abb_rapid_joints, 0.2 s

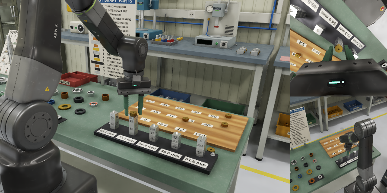R joints 3 25 108 0 47 133, 419 -85 94, 0 0 -100, -68 73 0, 37. Torso joints 381. Base. Camera -263 -513 468, 81 45 -37, 50 -87 2
MoveAbsJ [3.3,24.7,108.5,0.3,46.8,133.3], vmax, fine, tool0;
g_MoveTo 37.5;
Set_torso [380.7];
Set_base [0.0,0.0,0.0];

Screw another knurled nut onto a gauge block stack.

MoveAbsJ [3.5,24.3,107.9,0.3,47.8,132.4], vmax, fine, tool0;
